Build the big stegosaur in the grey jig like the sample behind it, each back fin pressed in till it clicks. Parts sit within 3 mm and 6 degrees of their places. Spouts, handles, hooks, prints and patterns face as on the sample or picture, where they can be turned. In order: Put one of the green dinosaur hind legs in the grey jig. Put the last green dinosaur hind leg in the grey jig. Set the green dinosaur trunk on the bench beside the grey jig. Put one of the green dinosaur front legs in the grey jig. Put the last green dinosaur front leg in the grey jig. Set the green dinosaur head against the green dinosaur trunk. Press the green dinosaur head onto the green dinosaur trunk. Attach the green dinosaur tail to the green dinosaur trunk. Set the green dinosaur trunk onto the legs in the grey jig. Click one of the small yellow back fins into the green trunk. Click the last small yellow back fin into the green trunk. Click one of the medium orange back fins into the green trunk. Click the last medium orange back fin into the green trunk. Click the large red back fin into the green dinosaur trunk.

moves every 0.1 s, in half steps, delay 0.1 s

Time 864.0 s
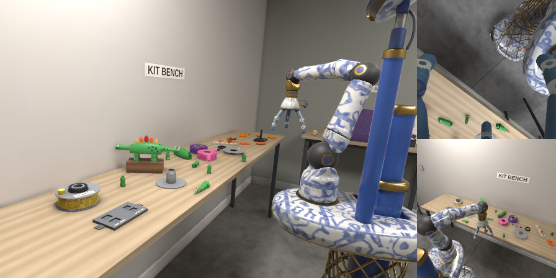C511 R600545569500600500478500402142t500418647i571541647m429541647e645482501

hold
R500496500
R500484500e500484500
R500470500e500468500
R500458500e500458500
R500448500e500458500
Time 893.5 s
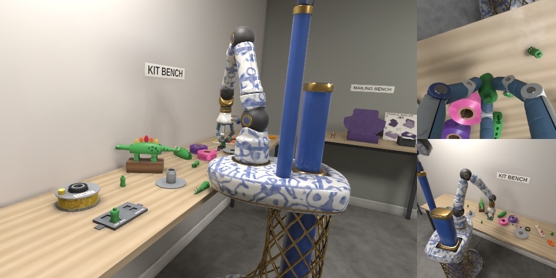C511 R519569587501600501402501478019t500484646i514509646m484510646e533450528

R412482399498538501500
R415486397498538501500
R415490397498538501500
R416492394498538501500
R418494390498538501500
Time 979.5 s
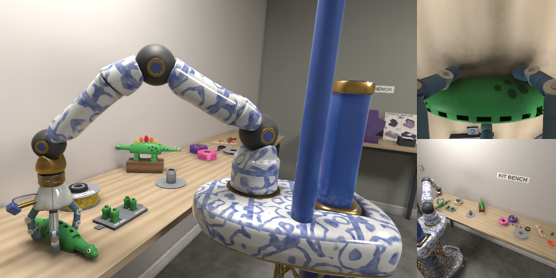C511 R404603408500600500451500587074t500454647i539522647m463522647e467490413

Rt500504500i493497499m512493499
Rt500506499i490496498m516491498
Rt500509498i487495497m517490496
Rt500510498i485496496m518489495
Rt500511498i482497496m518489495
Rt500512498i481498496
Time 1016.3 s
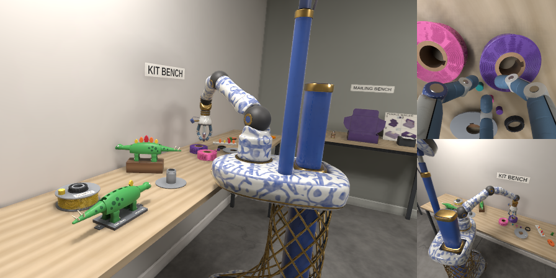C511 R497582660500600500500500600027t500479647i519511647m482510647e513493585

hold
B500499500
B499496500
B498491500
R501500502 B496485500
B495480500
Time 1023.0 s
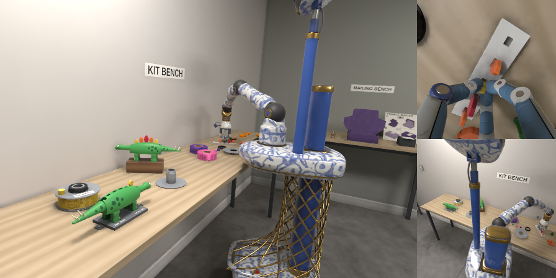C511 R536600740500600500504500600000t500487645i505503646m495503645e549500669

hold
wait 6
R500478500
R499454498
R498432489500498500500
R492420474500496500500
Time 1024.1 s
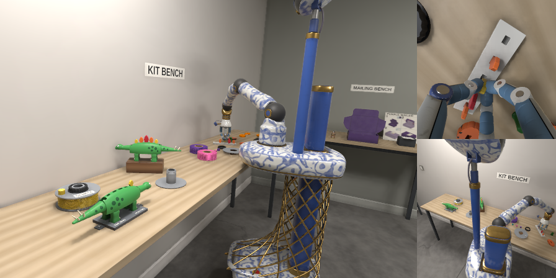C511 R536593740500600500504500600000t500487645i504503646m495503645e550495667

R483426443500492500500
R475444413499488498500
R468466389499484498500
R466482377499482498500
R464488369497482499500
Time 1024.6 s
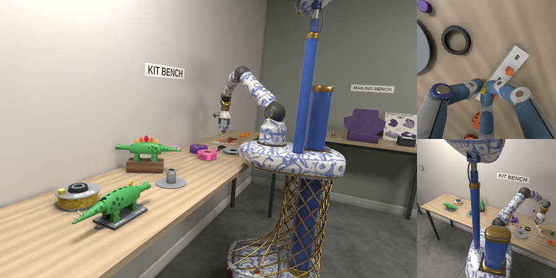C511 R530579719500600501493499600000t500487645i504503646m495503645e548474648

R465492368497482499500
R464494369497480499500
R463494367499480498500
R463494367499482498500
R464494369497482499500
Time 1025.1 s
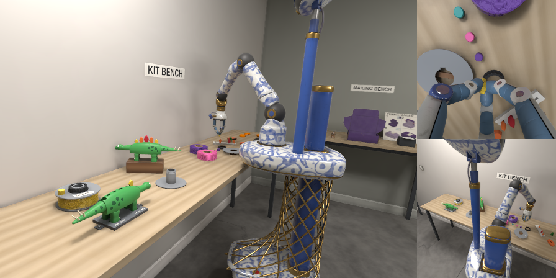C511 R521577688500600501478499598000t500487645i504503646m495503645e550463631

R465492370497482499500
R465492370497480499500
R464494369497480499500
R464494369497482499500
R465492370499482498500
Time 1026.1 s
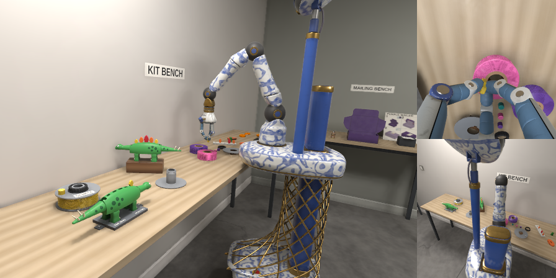C511 R501573615502600500444501583000t500487645i504503646m495503645e556454600

R463494371498482501500
R465494370497482499500
R465494370497482499500
R463494371498482501500
R463494371498482501500
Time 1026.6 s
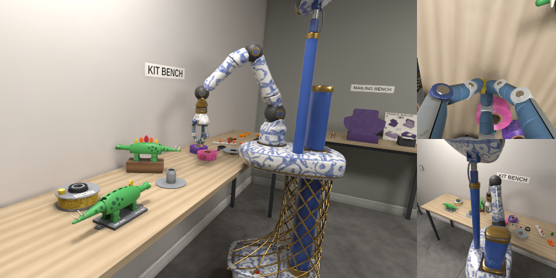C511 R492572583502600500432501574000t500487645i504503646m495503645e552457590

R462494370497480499500
R463494371497480499500
R465494370498482501500
R465494370497482502500
R463494371497482502500
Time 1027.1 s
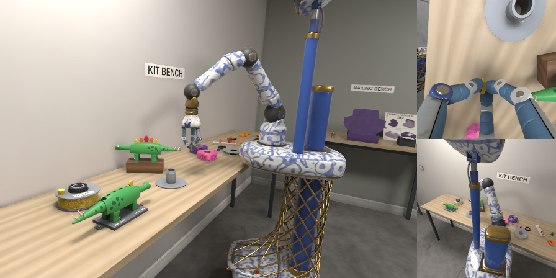C511 R482570549503600501421502561000t500487645i504503646m495503645e544466576

R464496378498482501500
R467496387498484501500
R476496415498488501500
R484498444498492501500
R492498474498496501500
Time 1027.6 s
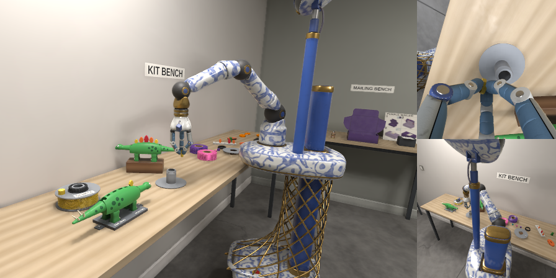C511 R473568518503600500413502548000t500487645i504503646m495503645e535481562

hold
hold
hold
B500502500
B502507500
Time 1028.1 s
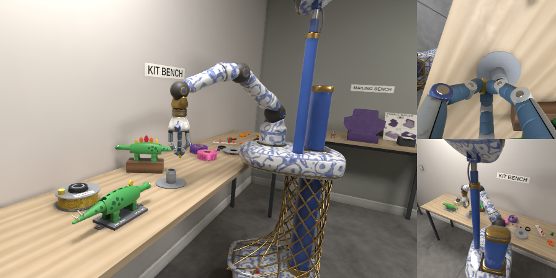C511 R472568515502600500412502547000t500487645i504503646m495503645e534484560

B504514500
B505521500
B507528500
B509535500
B510541500
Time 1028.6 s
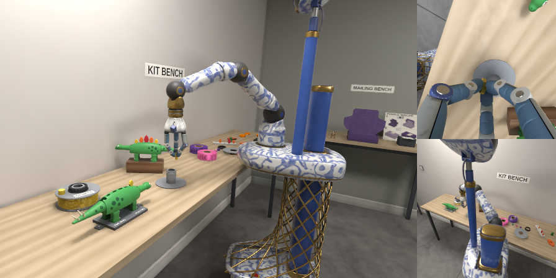C511 R468568505502600499412502547000t500487645i504503646m495503645e529483549

B511545500
B512549500
B513552500
B513554500
R500500500 B513555500
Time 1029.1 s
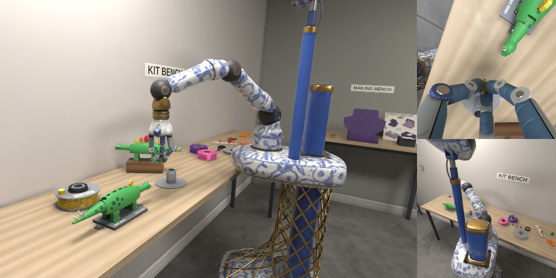C511 R456568481502600500412502547000t500487645i504503646m495503645e517484524

B513555500
B514554500
B513552500
B512548500
B511544500
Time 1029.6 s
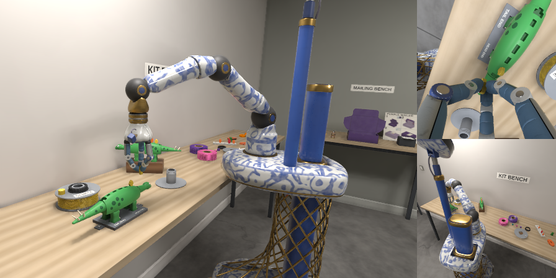C511 R444568457502600500412502547000t500487645i504503646m495503645e506484502

B510539500
B508534500
B506527500
B505520500
B503513500
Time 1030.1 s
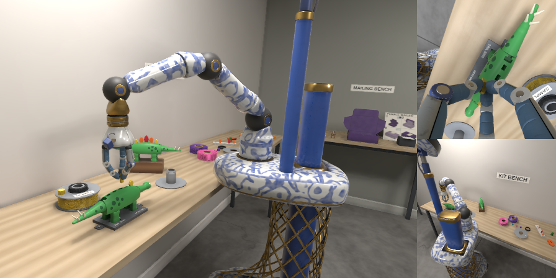C511 R435568437502600500412502547000t500487645i504503646m495503645e497484482

B502506500
hold
hold
hold
hold
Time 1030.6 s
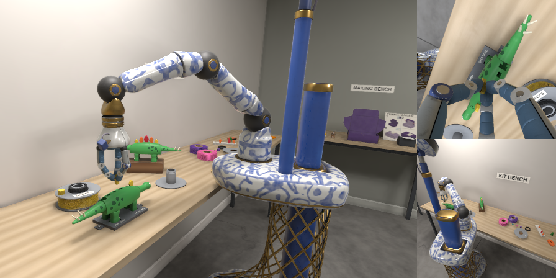C511 R434568435502600500412502547000t500487645i504503646m495503645e496484481

hold
hold
R488500503501500502500
R475504505
R467516507502500503500
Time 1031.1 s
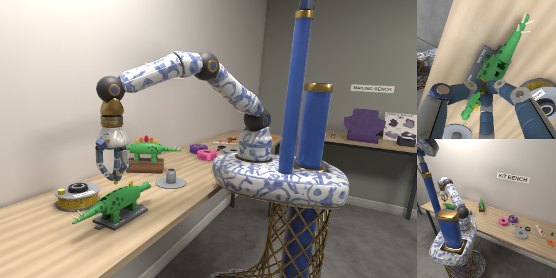C511 R432568436502600500412501547000t500487645i504503646m495503645e496484481

R467526507502500503500
R480528505
R490526503501500502500
R498516501
R501506502
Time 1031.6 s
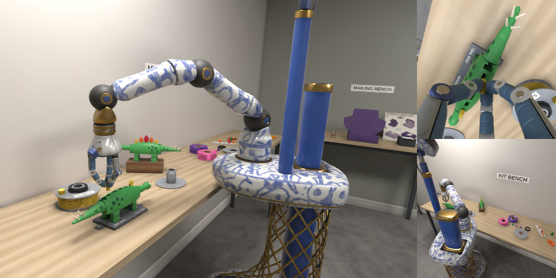C511 R427575437500600501412499547000t500487645i504503646m495503645e492491479

hold
hold
hold
R500504500
R499506503
R499508503
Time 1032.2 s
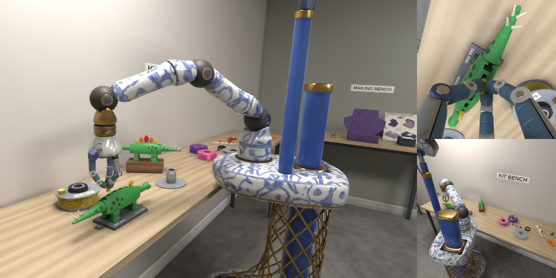C511 R427576437500600501412499547000t500487645i504503646m495503645e492491479

R498508501
R500508500
R500508500
R501508502
R500508500
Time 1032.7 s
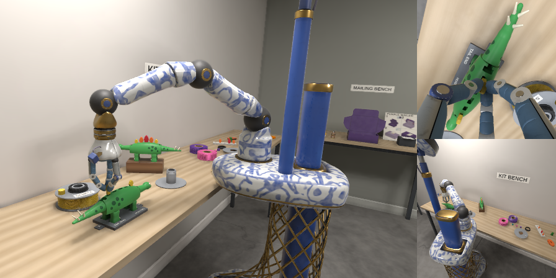C511 R427578437500600501412499547000t500487645i504503646m495503645e491492479

R500508500
R500510500
R500510500
R500510500
R500510500m535480463
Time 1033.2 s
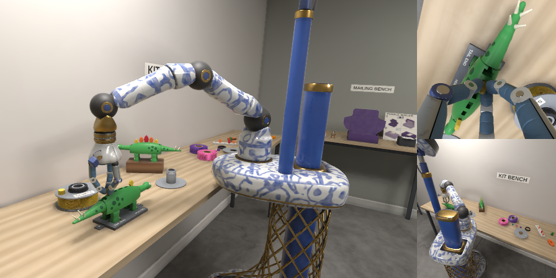C511 R427580437500600501412499547000t500487645i504503646m495503645e491493479

R500512500
R500512500
hold
hold
R500510500
R500508500
R500506500
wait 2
Rt500498497i492495492m505496495
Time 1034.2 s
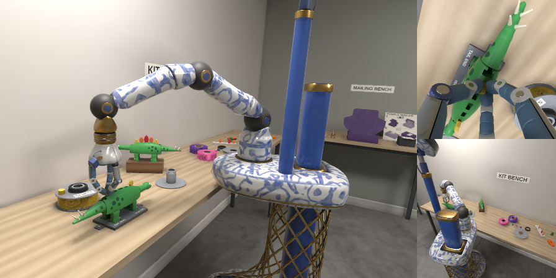C511 R427581437500600501412499547000t500487645i504503646m495504645e491493479

Rt500488497i510505501m490505502
Rt500489496
Rt500488496i509506502
Rt500493501m490506503
Rt500499504m486508504
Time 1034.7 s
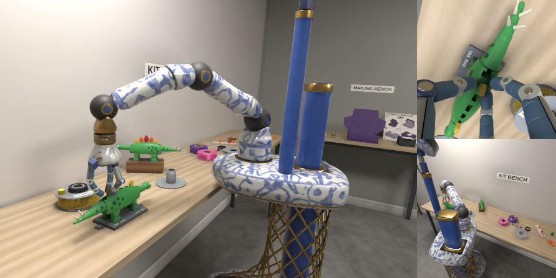C511 R427581437500600501412499547022t500473641i514508647m489507645e491493479

Rt500503504m483508504
R501502502t500504503m484506504
Rm489501502
Rm499495501
Rm503494500
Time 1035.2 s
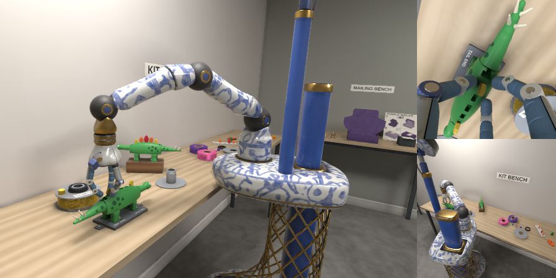C511 R426582437500600502412499547032t500476646i515509647m473515650e491493479

hold
hold
Rm502496499
hold
hold
hold
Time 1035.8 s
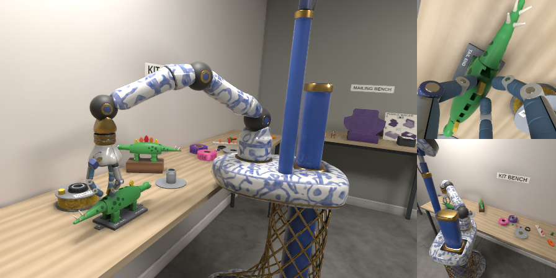C511 R426581437500600502412499547031t500476646i515509647m474513650e491493479

hold
hold
hold
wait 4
R502484499t500501501i504502500m507497497
R502464503t500503501
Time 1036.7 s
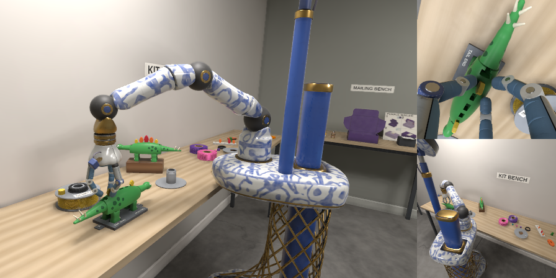C511 R427580437500600502412499547029t500476646i515509647m476512649e491492479

R506452527498504501500
R513452555500508500500
R521458585500512500500
R529466606499516498500
R533472622499518498500
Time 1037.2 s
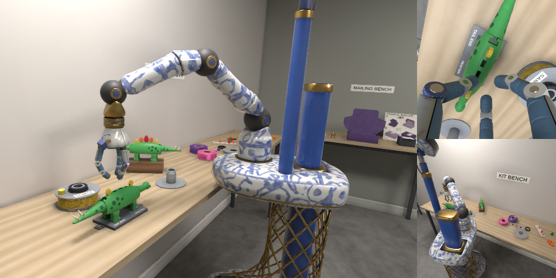C511 R431569454499600501416499554026t500479647i518511647m482510647e497476489

R533478626502518499500
R533480626502516499500
R532480627502516499500
R533480629501518497500
R534482628501518497500
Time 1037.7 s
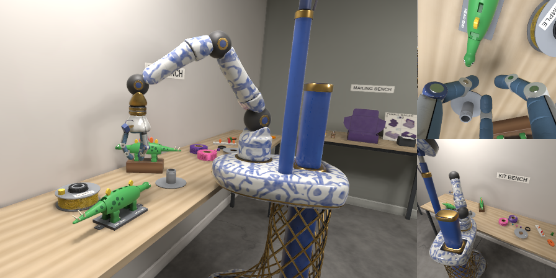C511 R440564487500600500425499567026t500479647i518511647m482510647e508461505

R534484628502518499500
R533486629502518499500
R533490629502518499500
R532492627502518499500
R534494628502518499500
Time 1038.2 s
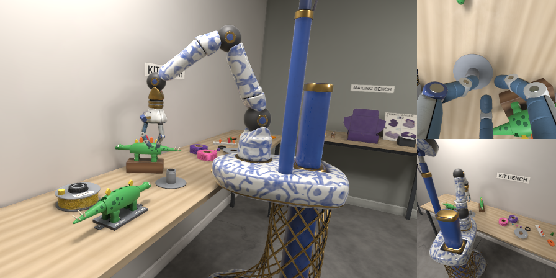C511 R449561518500600500436499577026t500479647i518511647m482510647e516455516

R534496628502518499500
R533496629500518500500
R532498627500518500500
R533500629502518499500
R533502629502516499500
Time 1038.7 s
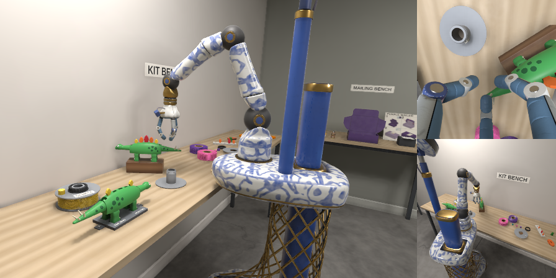C511 R458560552499600500450500587026t500479647i518511647m482510647e521453525

R534504628502518499500
R534508628502518499500
R533512626502518499500
R532518624502518499500
R533522626502516499500
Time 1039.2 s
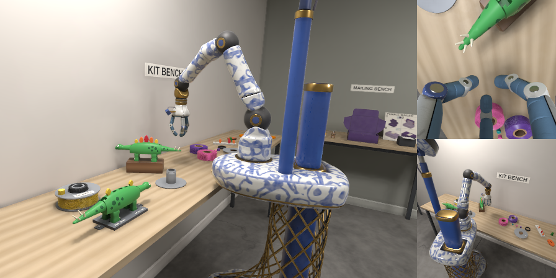C511 R467562586500600500465501594026t500479647i518511647m482510647e516456537

R535526625500516500500
R534530623501518502500
R534532623503518501500
R531534623503516501500
R530536621503516501500
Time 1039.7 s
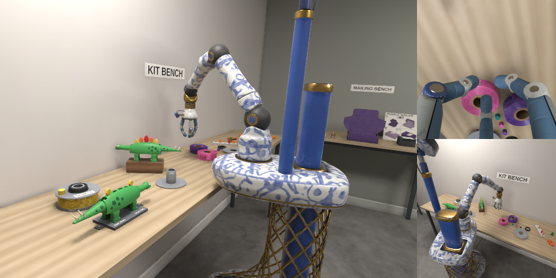C511 R477571623500600499481501598026t500479647i518511647m482510647e508469559

R531538623503516501500
R532536620503518501500
R530534616501516502500
R527532607501514502500
R519526581503512501500
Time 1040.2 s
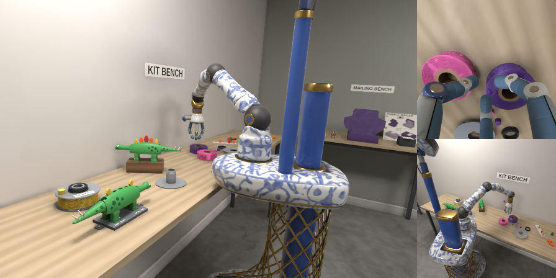C511 R486580654500600499496501600026t500479647i518511647m482510647e508490582

R510516550503508501500
R504506523
hold
hold
hold
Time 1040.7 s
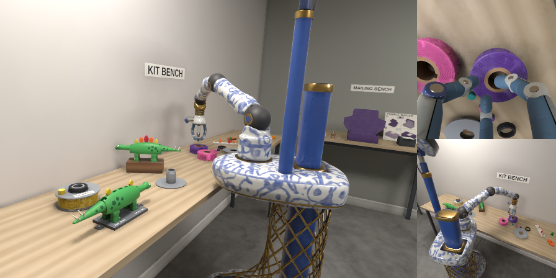C511 R488582661500600500499500600026t500479647i518511647m482510647e510496587

hold
hold
B499497500
B498492500
B497486500
B495481500
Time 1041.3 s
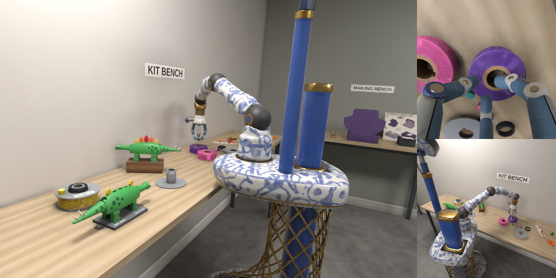C511 R489582663500600500499500600026t500479647i518511647m482510647e510496588

B494476500
B493471500
B491467500
B490463500
B490460500
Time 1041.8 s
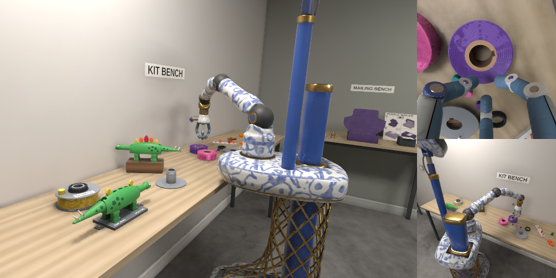C511 R497582679500600500499500600026t500479647i518511647m482510647e519496604

B489457500
B488455501
B488453501
B488453500
B488453500
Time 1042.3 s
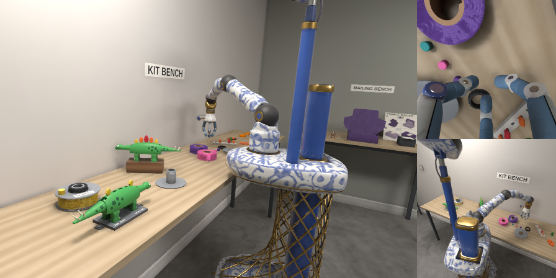C511 R506582699500600500499500600026t500479647i518511647m482510647e527496622

B488453500
B488455500
B489457500
B490460500
B491462500
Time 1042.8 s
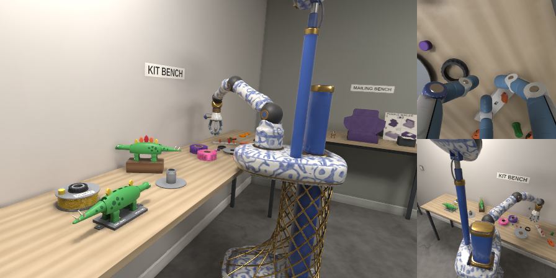C511 R517582721500600500499500600026t500479647i518511647m482510647e538496645

B491466500
B492471500
B494476500
B495481500
B496486500
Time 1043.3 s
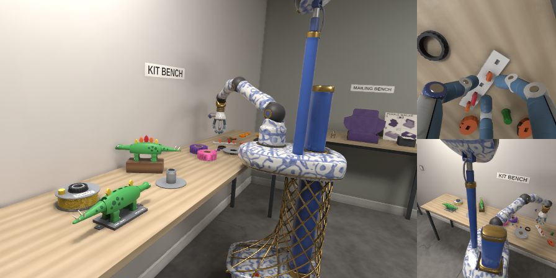C511 R524582736500600500499500600026t500479647i518511647m482510647e546496661

B498492500
hold
hold
hold
hold
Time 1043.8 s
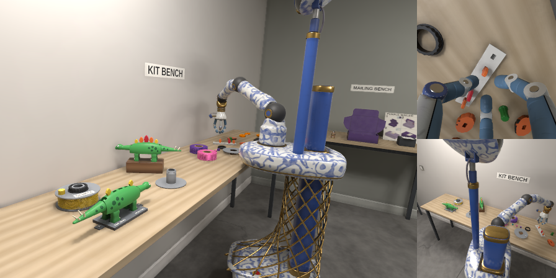C511 R526582738500600500499500600026t500479647i518511647m482510647e548496664

hold
hold
Rt500494500i497498500m503498500
hold
Ri497498500m503499500
hold
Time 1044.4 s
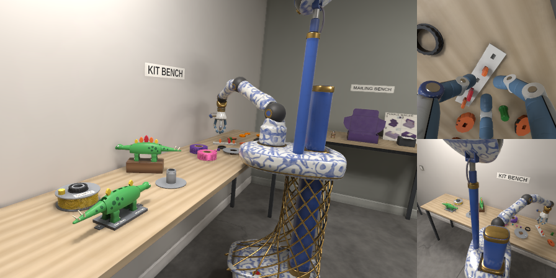C511 R526582739500600500499500600026t500474647i516509647m484509647e548496664

hold
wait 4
R504512502
R508528507500502500500
R509546508500504500500
R509556508
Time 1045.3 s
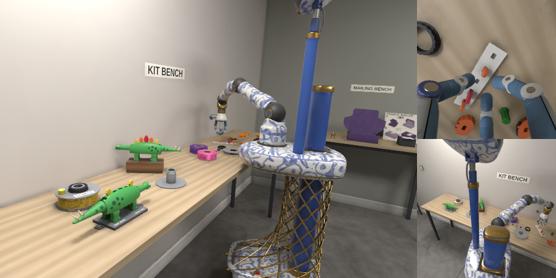C511 R527586739500600500500500600025t500473647i515509647m485509647e548498665

R505552504
R501542502
R500532500
R500522500
R500512500
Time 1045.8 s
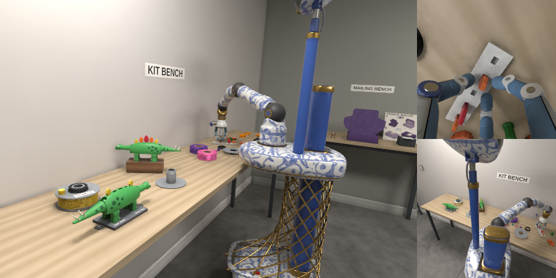C511 R528599740500600500501500600025t500473647i515509647m485509647e548505668

hold
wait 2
Rt500505500i495497500m504497500
hold
Rt500505500i495497500m504497500
Rt500506500i495497500m505497500
